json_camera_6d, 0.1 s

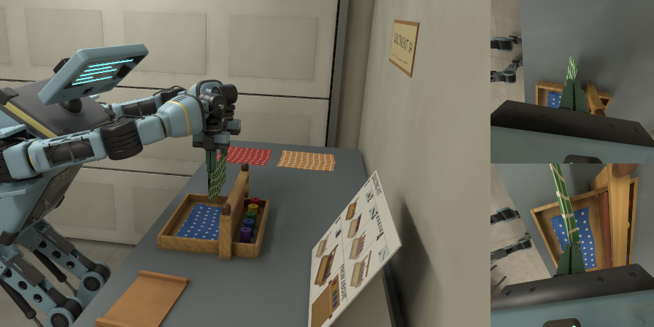R -110 16 1482, -3 95 32, 98 9 -15, 2. L -76 -39 1647, -2 94 33, 98 8 -15, 2. Base. Camera 662, 3 -95 -32
{"right": {"position": [-0.110, 0.016, 1.482], "rotation": [0.172, -0.313, 0.934, 0.985, 0.088, -0.152], "gripper": 0.002}, "left": {"position": [-0.076, -0.039, 1.647], "rotation": [0.171, -0.318, 0.932, 0.985, 0.077, -0.155], "gripper": 0.002}, "base": [0.000, 0.000, 0.000]}

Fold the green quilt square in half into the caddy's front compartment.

{"right": {"position": [-0.110, 0.015, 1.482], "rotation": [0.172, -0.312, 0.934, 0.985, 0.087, -0.152], "gripper": 0.002}, "left": {"position": [-0.076, -0.040, 1.647], "rotation": [0.171, -0.317, 0.933, 0.985, 0.076, -0.155], "gripper": 0.001}, "base": [0.000, -0.021, 0.000]}
